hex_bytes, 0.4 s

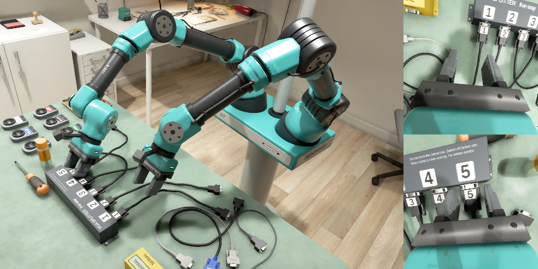R -334 724 757, -40 81 -44, -74 0 68, 47. L -92 640 625, -38 84 -38, -71 0 70, 47. Camera 765, 6 59 81, 100 -10 0

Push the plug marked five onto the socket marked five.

8667BF60381D7EC7F2804800800800800800800805
